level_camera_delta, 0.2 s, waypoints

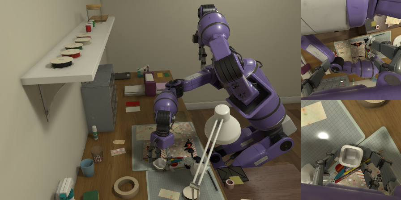R 28 824 957, -6 100 -6, -69 0 73, 86. L 260 395 1179, 2 100 0, 8 0 -100, 128. Camera 869, -1 45 89, 100 3 0

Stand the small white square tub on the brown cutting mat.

R500505500500500500500 L500500500
